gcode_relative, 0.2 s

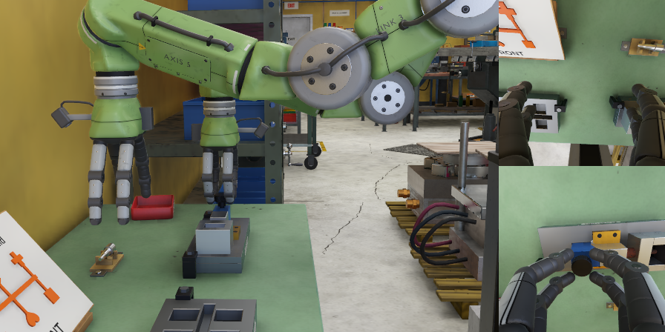R 409 -204 97, 0 1 -100, 7 100 1, 20, tips 19 -18 147, 18 18 147, -18 18 147, -18 -18 147. L 529 69 152, 0 0 -100, 0 -100 0, 126, tips 18 74 147, 18 -74 147, -18 -74 147, -18 74 147. Base. Camera 323 885 353, 3 -98 -18, -100 -3 -2

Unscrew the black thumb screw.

T1 G91 G1 X0.0 Y-0.6 Z0.7 A0.2 B0.2 C-1.0 S19.3
